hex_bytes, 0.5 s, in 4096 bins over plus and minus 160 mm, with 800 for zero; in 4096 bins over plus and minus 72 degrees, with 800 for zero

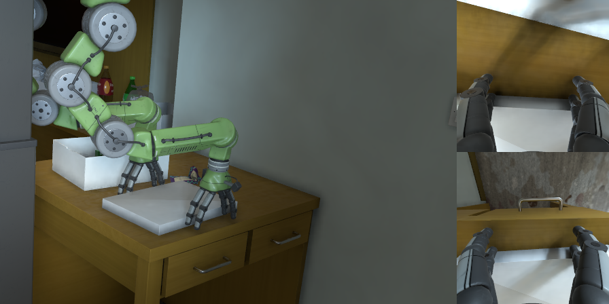R 15 582 1489, -2 100 2, -68 0 -73, 126, tips 19 -74 147, 18 74 146, -18 74 147, -18 -74 147. L -217 583 1686, 2 100 -2, 61 0 79, 126, tips 19 74 146, 18 -74 147, -18 -75 146, -18 74 147. Base. Camera 603, 3 25 97, 99 -11 0

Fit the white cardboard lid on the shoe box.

7DB7F37FE7FF7FF7B90008008008008008008008008008008008008007D58178087FA80184A000800800800800800800800800800800800800800800800
